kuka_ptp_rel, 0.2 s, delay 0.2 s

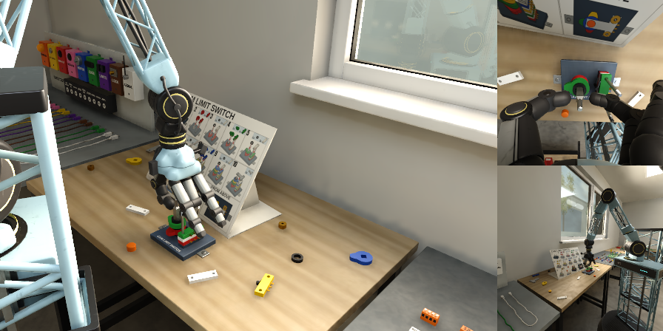R joints 36 27 -26 137 30 21 70, 284 -378 78, -1 -1 -100, -92 -40 2, 30, tips 0 -28 158, 30 124 158, 0 25 160, -30 123 159. Torso joints 550. Camera -610 -166 636, 83 -37 -43, -39 -92 3

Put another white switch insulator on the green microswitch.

PTP_REL {A1 -2.40, A2 -3.74, A3 -4.32, A4 0.92, A5 -3.29, A6 2.49, A7 3.52}
GRIP(24.0)
SET_thumb({thumb_x 0.0, thumb_y 1.7, thumb_z 0.0})
SET_middle({middle_x 0.0, middle_y -3.8, middle_z -0.4})
SET_ring({ring_x 0.0, ring_y -1.3, ring_z 1.2})
